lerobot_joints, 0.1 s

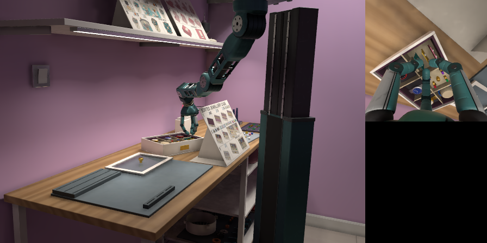R joints 81 41 44 -34 -65 -124, 104 -534 97, -5 9 -99, 63 77 3, 16, tips 0 -16 153, 14 8 153, -14 8 153. Torso joints 772. Base. Camera 780 1248 489, -33 -93 -17, -94 33 2
{"j1.pos": 80.8, "j2.pos": 40.6, "j3.pos": 43.7, "j4.pos": -34.4, "j5.pos": -64.6, "j6.pos": -124.0, "grip.pos": 11, "thumb_x.pos": 0.0, "thumb_y.pos": -16.4, "thumb_z.pos": 152.6, "index_x.pos": 13.9, "index_y.pos": 8.0, "index_z.pos": 152.5, "middle_x.pos": -13.8, "middle_y.pos": 8.0, "middle_z.pos": 152.7, "t1.pos": 771.6, "forward.pos": 0.0, "left.pos": 0.0, "turn_left.pos": 0.0}

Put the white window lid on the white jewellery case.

{"j1.pos": 80.8, "j2.pos": 40.1, "j3.pos": 47.2, "j4.pos": -33.6, "j5.pos": -67.2, "j6.pos": -126.0, "grip.pos": 11, "thumb_x.pos": 0.0, "thumb_y.pos": -16.4, "thumb_z.pos": 152.5, "index_x.pos": 13.8, "index_y.pos": 8.4, "index_z.pos": 152.5, "middle_x.pos": -12.8, "middle_y.pos": 7.7, "middle_z.pos": 152.8, "t1.pos": 771.5, "forward.pos": 0.0, "left.pos": 0.0, "turn_left.pos": 0.0}
